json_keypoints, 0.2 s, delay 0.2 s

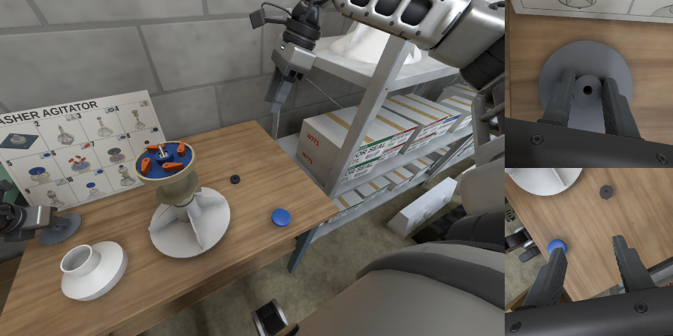R 460 -265 319, 10 31 -95, 95 -32 0, 48. L 601 346 25, 41 -8 -91, -19 -98 0, 28. Base. Camera 113 -37 517, 63 -32 -71, -45 -89 0
{"right": {"points": [448.3, -302.1, 432.2, 428.2, -254.1, 318.9, 492.7, -275.9, 318.6]}, "left": {"points": [551.4, 355.8, 133.9, 596.1, 322.7, 24.8, 605.3, 370.1, 24.9]}, "base": [0.0, 0.0, 0.000]}

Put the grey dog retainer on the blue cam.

{"right": {"points": [448.0, -302.2, 432.3, 428.0, -254.2, 319.0, 492.5, -276.0, 318.8]}, "left": {"points": [541.1, 333.4, 213.1, 584.6, 306.1, 104.2, 591.9, 324.8, 104.3]}, "base": [-0.1, 0.0, 0.000]}
